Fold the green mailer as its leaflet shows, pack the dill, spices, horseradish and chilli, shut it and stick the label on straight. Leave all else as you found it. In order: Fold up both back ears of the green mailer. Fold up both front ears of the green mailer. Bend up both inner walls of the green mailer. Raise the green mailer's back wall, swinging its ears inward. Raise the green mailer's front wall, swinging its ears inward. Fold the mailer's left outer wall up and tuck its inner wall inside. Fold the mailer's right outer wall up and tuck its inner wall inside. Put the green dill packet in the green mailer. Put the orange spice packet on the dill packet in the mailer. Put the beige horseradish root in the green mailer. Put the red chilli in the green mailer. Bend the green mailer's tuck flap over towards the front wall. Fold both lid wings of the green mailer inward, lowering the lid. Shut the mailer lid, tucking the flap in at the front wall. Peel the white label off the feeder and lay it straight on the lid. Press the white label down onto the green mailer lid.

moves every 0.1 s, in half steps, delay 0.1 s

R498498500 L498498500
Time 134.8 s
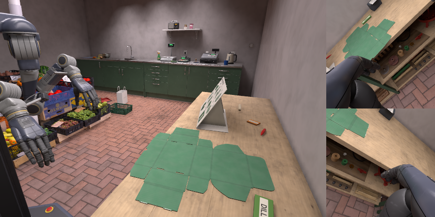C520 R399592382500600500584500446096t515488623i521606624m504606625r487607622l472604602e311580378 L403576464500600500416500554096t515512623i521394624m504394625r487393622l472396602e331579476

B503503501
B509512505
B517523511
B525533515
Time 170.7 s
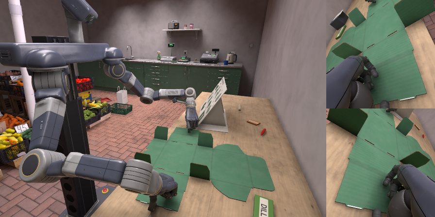C520 R501625368503600505553494584032t515514608i516578608m506544574r490540566l478539560e415586360 L541625495500600494504506600033t516486608i516422608m506456574r490460566l479461560e475587550

R503456517 L491456484
R507450530t501503498 L487450471t501497498
R511446541e514486490 L485446461t501496498
R515452553e517488495 L481452448
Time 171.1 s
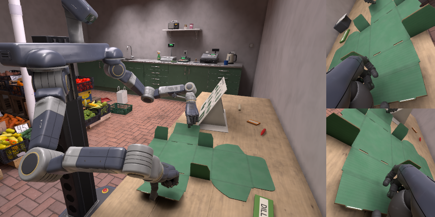C520 R503615372504600505554494584033t515513608i516578608m506544574r490540566l478539560e417584358 L540615491500600494504506600033t515487608i516422608m506456574r490460566l479461560e477585550

R519464564t502505498e520494502 L479464437t501496499i500501500
R520480569 L476480431498500502500t502496499
R522498569504500499500t502504499i500498500 L478496431496500501500t502495499i500503500e507506481
R520516560507500497500t501503500i500495499l500500499 L481516438491500503500t501495499i500505499m500500499l500500499e499514484
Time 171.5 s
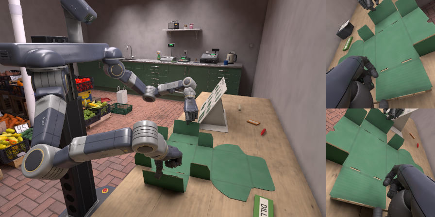C520 R506607383504600505553494584028t516518606i516578608m506544574r490540566l478539560e421582358 L536607480501600494504506600029t515483607i516422608m506456574r490460566l479461560e480583548

R517530552511500496500m500500498r500501498l500500498 L485530449487500502500t501491499i501511497m500500497r500500497l500500497
R513528543514500492500t500504500i501495499m500500497l501500497 L485530459486500501500t501484496i502515494l501500497
R506530536512500490500t501505499i501496499m500500497r500500497 L483532469486500500500t501485496i502513495m500500497r500500497
R502532525510500492500i500497500r500500498 L485532479488500500500t501492498i501506499m500500497r500500497l501499497
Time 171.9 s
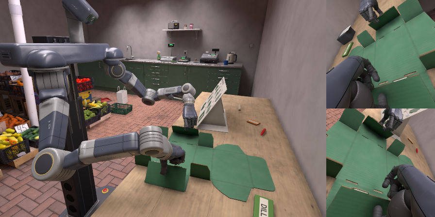C520 R510615395508599514553484583021t516521606i517571606m506544571r491541564l479539557e421589364 L533615468499599484504516599007t517469603i519438603m506456571r491460563l479461557e477589543

R500528514507500495500 L492526488490500500500t501513503i498487505m500500502r500500502l500500502
R498498498500502500500t500499501i499502501m500500501r499500501l500500501 L500498502500500500500t499523505i497482505m500500502r499499504l500500502
R495464483491500506500t499495502i499506501m500500502r499500502 L505464517510500500500t499522504m500500504l500501502
R492434474484500509500t498493502i499508501m500500503r500500502l500500502e521454463 L510434526516500499500t498515501r500500502l500500502
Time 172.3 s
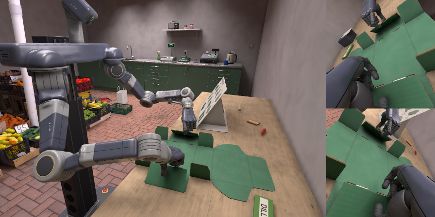C520 R510614395508599513553484583022t516521606i517573607m506544572r490540564l479539557e421589364 L533614468499599484504516599032t516487608i516423607m506456573r490460565l479461558e477589543

R496424475484500507500t498494501m500500503r500500502l500500502e527444462 L503424527519500495500
R523442484490492498500t499496500 L468440519509506485500
R552464493498484487500t501498500r500500501 L429466510496514477500t500498498
R565476499501482484500t501500500 L411478507492518474500t501494498e439540526
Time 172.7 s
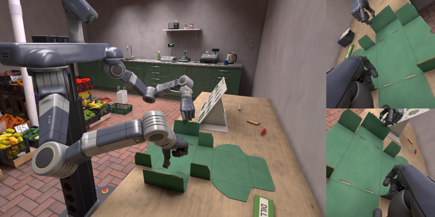C520 R515602391509599507548490587031t515515607i516578608m506544574r490540566l479539559e429579360 L527602472509599490510509599038t515492609i516422607m506456574r490460566l479461560e476587548

R569478500499482482500 L411478507493518472500t501493498e437538521
R569478498499484482500 L411476507491518472500t501495499e433538512
R567478498501484482500 L412478505491518472500e428540504
R567478498499482482500 L412480505491518472500e425538497
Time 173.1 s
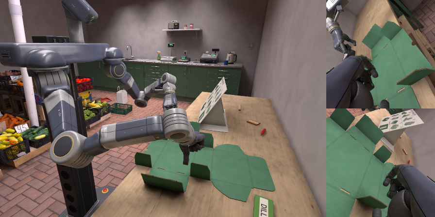C520 R532597391521597509534484593031t515515607i516578608m506544574r490540566l479539559e442571363 L508597473528594481526511596031t516485607i516422607m506456574r490460566l479461560e461596550

R563478499499484482500 L418480506492516474500
R536486500500490488500 L449486503495510485500
R510496500 L482496501
hold
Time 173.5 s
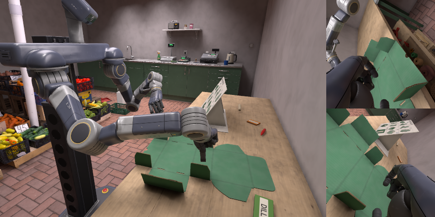C520 R541594391528595511525482595031t515515607i516578608m506544574r490540566l479539559e449565366 L497594473539589475534511593031t516484607i516422607m506456574r490460566l479461560e450601549

hold
hold
hold
L498500502
R496500499 L499502504
